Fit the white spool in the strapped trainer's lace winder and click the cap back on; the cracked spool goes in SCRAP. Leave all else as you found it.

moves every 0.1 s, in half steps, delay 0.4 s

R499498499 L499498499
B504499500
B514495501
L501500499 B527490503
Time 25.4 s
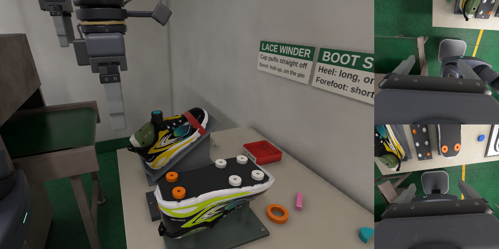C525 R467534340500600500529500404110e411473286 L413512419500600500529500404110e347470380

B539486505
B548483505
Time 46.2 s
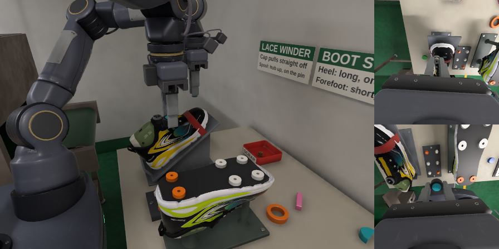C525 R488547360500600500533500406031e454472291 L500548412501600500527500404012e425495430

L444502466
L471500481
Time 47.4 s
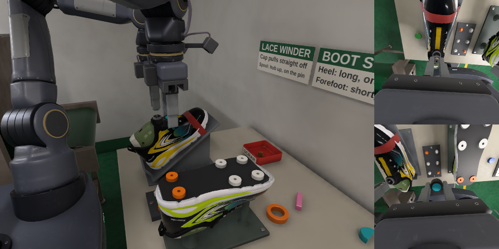C525 R488547360500600500533500406031e454472291 L475553397500600500533500406012e399479411

L497514497
L497508497
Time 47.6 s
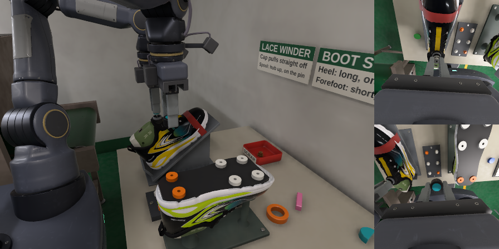C525 R488547360500600500533500406031e454472291 L474556397500600500533500406012e400480412

hold
hold
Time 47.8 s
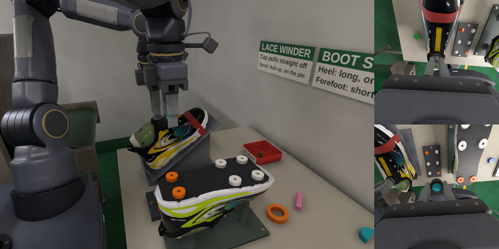C525 R488547360500600500533500406031e454472291 L475558397500600500533500406012e400480414

L497502497500500500516
hold
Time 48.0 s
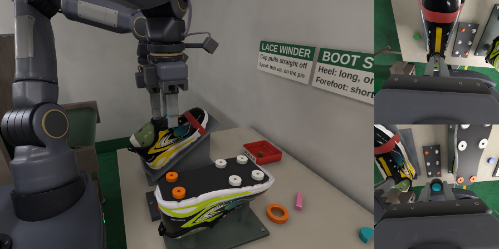C525 R488547360500600500533500406031e454472291 L475559397500600500533500406012e401480414

hold
hold
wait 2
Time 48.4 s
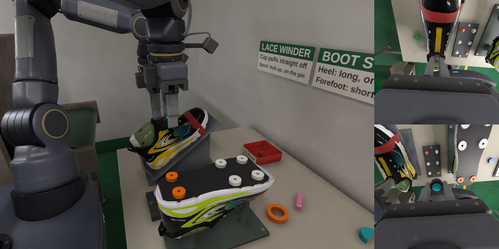C525 R488547360500600500533500406031e454472291 L475559397500600500533500406012e401480414

hold
hold
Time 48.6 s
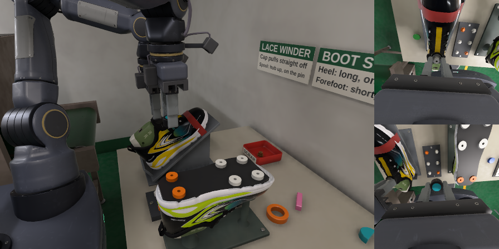C525 R488547360500600500533500406031e454472291 L475559397500600500533500405027e401480414

L499464501
R497500503 L497434509
R489500520 L491434536501500496500
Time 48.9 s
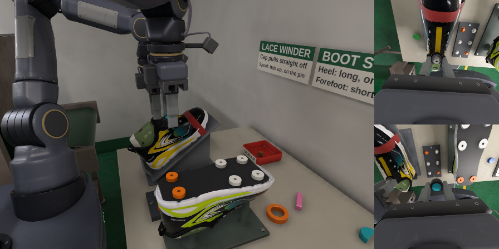C525 R488547360500600500533500406031e454472291 L474560397500600500533500406028e401480414

R481500543 L486446567503500491500e472456366
R475498564 L484456587505500489500
